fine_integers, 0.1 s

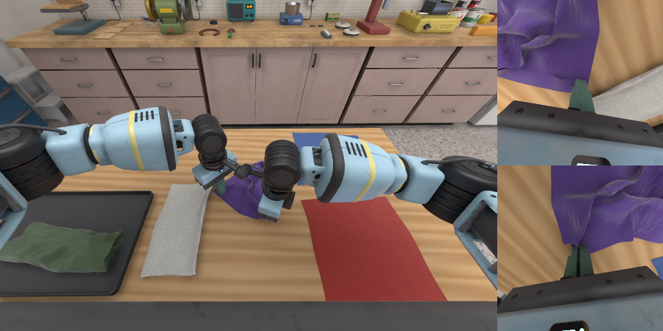R 417 -59 874, 1 2 -100, 94 -35 0, 3. L 495 83 876, -2 -3 -100, -69 72 0, 0. Base. Head 0 49. Camera 169 0 1357, 66 0 -75, 0 -100 0
41727,-5914,87375,-25673,-17870,-341,297,49476,8335,87580,11546,-28882,237,0,0,0,0,-12,8491

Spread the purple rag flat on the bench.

41782,-5996,87074,-25703,-17872,-339,560,49476,8335,87380,11540,-28881,234,0,2,14,0,-5,8487
